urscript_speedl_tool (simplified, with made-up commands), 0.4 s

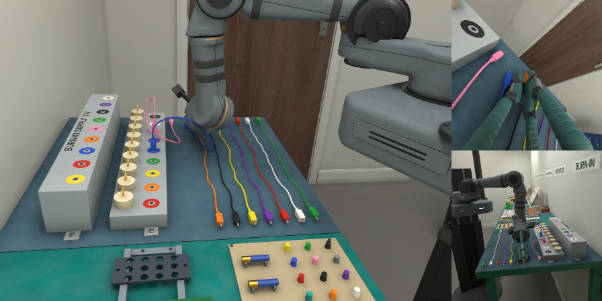R -61 396 1011, -16 42 89, -7 -91 41, 14. Base. Camera 415, 3 44 90, 100 -6 0

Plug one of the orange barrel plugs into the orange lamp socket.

speedl(in_tool([0.007, 0.080, -0.113, 0.11, -0.10, 0.49]), a=5)
rq_move(254)
set_base([0.000, 0.000, 0.000])
